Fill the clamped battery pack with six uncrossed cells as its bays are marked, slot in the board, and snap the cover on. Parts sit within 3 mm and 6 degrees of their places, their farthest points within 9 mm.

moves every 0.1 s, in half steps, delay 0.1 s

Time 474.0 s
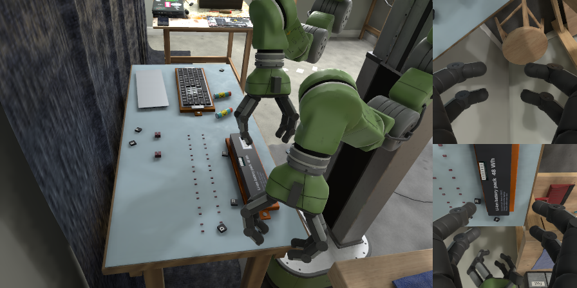C540 R534601376506594466599500517068t518458647i518541646m482541647r482458647e571575455 L532613314483592466590500456041t518528631i518472631m482472631r482528630e599589377

hold
hold
hold
hold
hold
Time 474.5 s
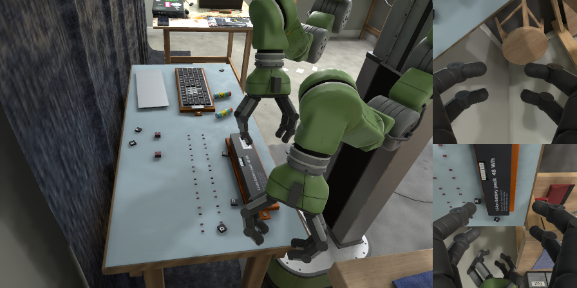C540 R534601376506594466599500517068t518458647i518541646m482541647r482458647e571575455 L532613314483592466590500456041t518528631i518472631m482472631r482528630e599589377

done
